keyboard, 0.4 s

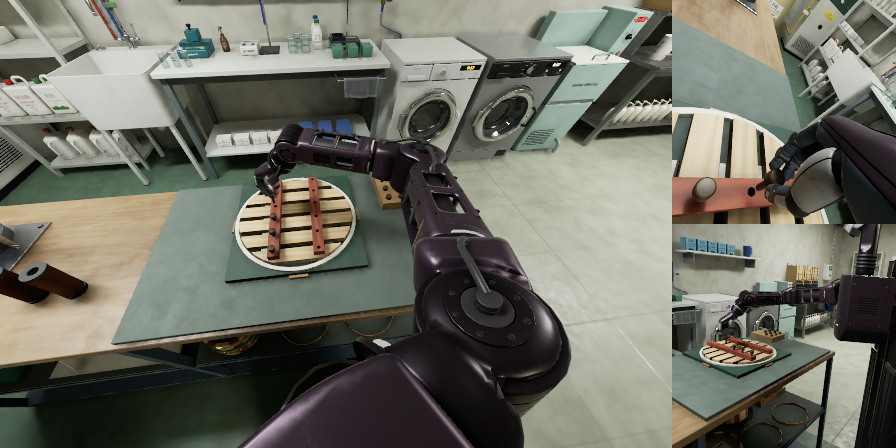R -185 448 469, 0 100 0, -89 0 46, 10, tips 13 28 104, 21 51 105, 6 51 105, -8 35 47, -18 35 43. Base. Head -38 52. Camera 568, 0 78 62, 100 0 0

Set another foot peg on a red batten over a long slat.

> f7 w1 x10 thumb 2 5 -2 index -1 -2 0 middle -1 -3 -2 ring -1 2 -1 little 0 1 0
